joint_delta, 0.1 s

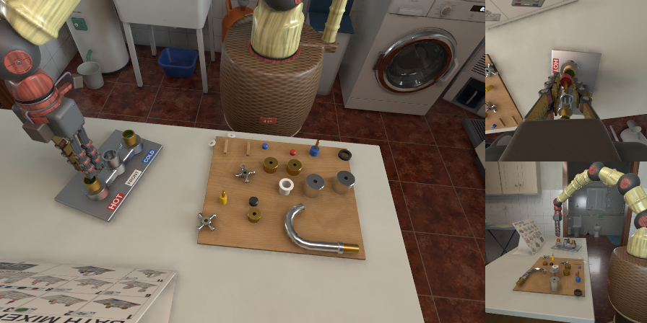R joints 38 33 21 68 1 60 -28, 583 -432 146, -1 3 -100, -19 -98 -3, 23. Torso joints 205. Camera 952 -96 686, -60 1 -80, -5 100 5

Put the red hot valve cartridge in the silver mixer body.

R504512498489497497497489
